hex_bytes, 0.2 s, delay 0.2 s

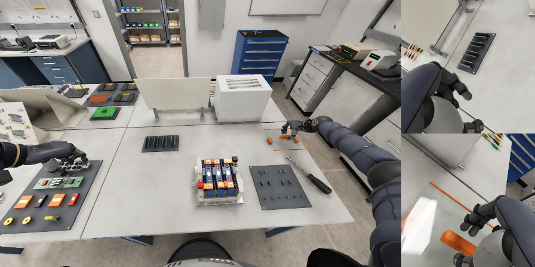R 494 613 543, -1 100 3, -6 -3 100, 32, tips 15 23 124, 24 70 126, 6 71 125, -10 40 66, -22 39 60. L -418 431 238, 0 100 0, -53 0 -85, 19, tips 15 -23 125, 16 -70 125, 6 -43 74, -10 -40 66, -21 -39 59. Base. Camera 674, 0 74 67, 100 0 0

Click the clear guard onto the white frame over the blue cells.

800800800800800800AAB800800800800800800800800800800800800800800800800800800800800800CE6800800800800800800800800800800800800800800800800800800
